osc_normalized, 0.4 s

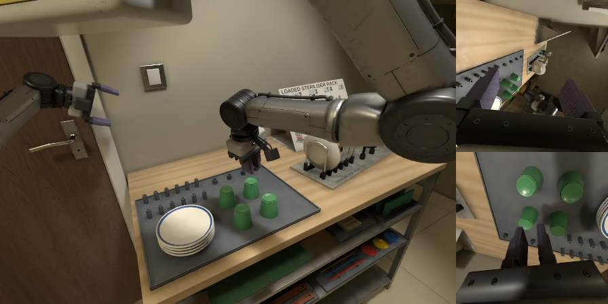R 226 -214 166, 21 -10 -97, -80 55 -23, 18. L 277 248 310, 65 -61 -45, 24 -39 89, 94. Base. Camera -296 -303 474, 86 25 -45, 25 -97 -6

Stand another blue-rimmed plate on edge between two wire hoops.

[-0.439, 0.377, -0.102, -0.157, -0.224, 0.055, 0.62, 0.000, 0.000, 0.000, 0.000, 0.000, 0.000, -1.00, 0.000, 0.000, 0.000]
